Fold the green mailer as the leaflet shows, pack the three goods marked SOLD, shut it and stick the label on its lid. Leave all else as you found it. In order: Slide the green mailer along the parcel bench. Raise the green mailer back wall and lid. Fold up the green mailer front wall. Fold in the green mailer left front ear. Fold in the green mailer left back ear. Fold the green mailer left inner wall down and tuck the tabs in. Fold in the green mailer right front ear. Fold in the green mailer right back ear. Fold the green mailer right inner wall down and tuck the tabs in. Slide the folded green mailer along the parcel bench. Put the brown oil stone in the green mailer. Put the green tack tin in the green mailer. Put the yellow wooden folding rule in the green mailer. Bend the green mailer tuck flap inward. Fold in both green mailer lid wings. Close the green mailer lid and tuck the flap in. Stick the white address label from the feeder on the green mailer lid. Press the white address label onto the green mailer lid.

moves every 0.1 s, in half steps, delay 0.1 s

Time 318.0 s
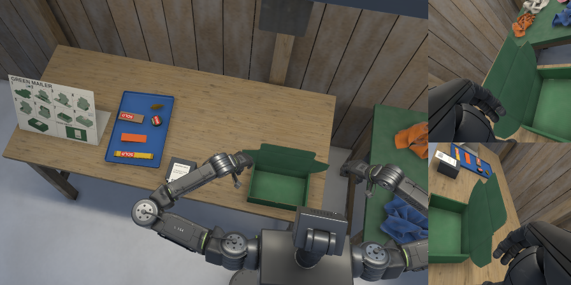C564 R617858388500600500434500575031t513518604i518561605m503561605r490562602l477563592e688825310 L518858395500600500424500435031t513482604i517439605m504439605r489438602l477437591e437826331

B507516502
L502500486 B509522502
R486498488 B512528503
B514534503
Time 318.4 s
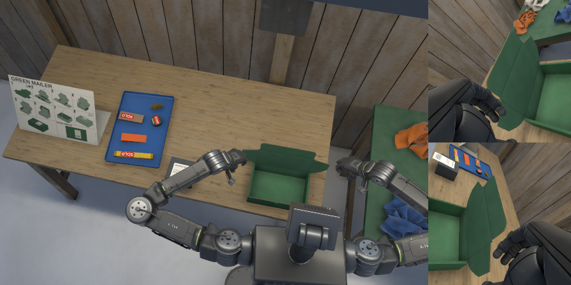C564 R610859393500600500434500575031t513518604i518561605m503561605r490562602l477563592e681825313 L511858399500600500425500434031t513482604i517439605m504439605r489438602l477437591e430826333

R489498481 L507498480 B517540504
R489498478 B519545504
L512498476 B521550505
R485498476 B522554505
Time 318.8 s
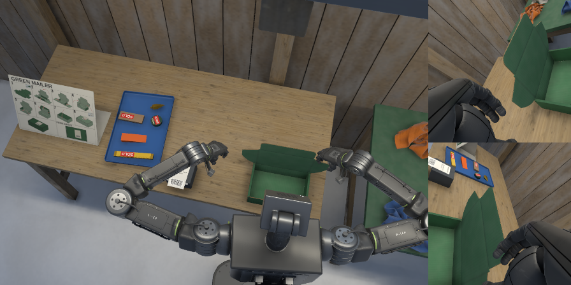C564 R592858402500600500434500575031t513518604i518561605m503561605r490562602l477563592e665825322 L491858408500600500426500433031t513482604i517439605m504439605r489438602l477437591e414826339

R483498473 L513498471 B523558506
R484498472503490500500 L516498468503510500500 B525562506
R487500472 B526565507
L521498472 B527566507
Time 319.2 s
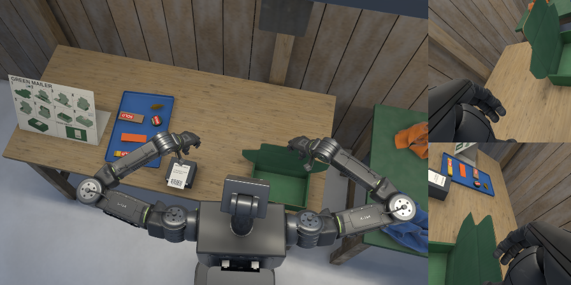C564 R564858413500600500433500574031t513518604i518561605m503561605r490562602l477563592e641825335 L464858418500600500427500432031t513482604i517439605m504439605r489438602l477437591e389825348

L523498473 B527567507
R502502486 B528568506
R507500502500498500500 L518496491 B527568507
R514508557496506501500 L494508556494496499500 B526568507
